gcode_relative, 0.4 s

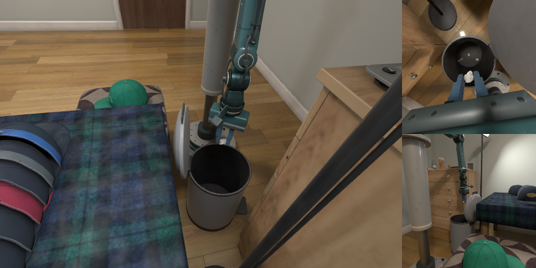R 418 -89 516, 3 -3 -100, -54 -84 1, 23. Camera 846 -302 1009, -67 21 -71, 23 97 7

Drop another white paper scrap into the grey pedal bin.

G91 G1 X-9.4 Y12.7 Z-85.2 A1.1 B1.4 C1.5 S18.1
